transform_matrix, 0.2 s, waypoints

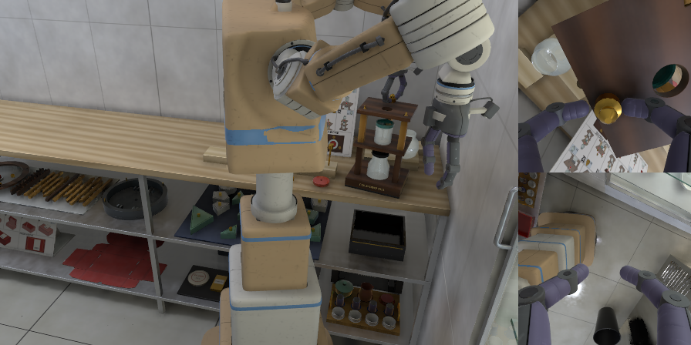R 264 -332 421, 0 0 -100, 3 -100 0, 33, tips 0 -25 146, 0 24 147. L 444 392 287, 0 0 -100, -76 -65 0, 30, tips 0 24 130, 0 -23 130. Base. Camera -110 -1034 838, 6 87 -49, 100 -7 0
right matrix: 0.999 0.033 0.002 0.264 0.033 -0.999 0.004 -0.332 0.002 -0.004 -1.000 0.421; gripper: 0.033; thumb: 0.000 -0.025 0.146; index: 0.000 0.024 0.147
left matrix: 0.651 -0.759 0.002 0.444 -0.759 -0.651 0.001 0.392 0.001 -0.002 -1.000 0.287; gripper: 0.030; thumb: 0.000 0.024 0.130; index: 0.000 -0.023 0.130
base: 0.000 0.000 0.000

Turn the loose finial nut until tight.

right matrix: 0.999 0.033 0.002 0.265 0.033 -0.999 0.004 -0.331 0.002 -0.003 -1.000 0.421; thumb: 0.000 -0.026 0.146
left matrix: 0.652 -0.758 0.001 0.443 -0.758 -0.652 0.001 0.393 0.000 -0.001 -1.000 0.286; gripper: 0.021; thumb: 0.000 0.019 0.130; index: 0.000 -0.018 0.130
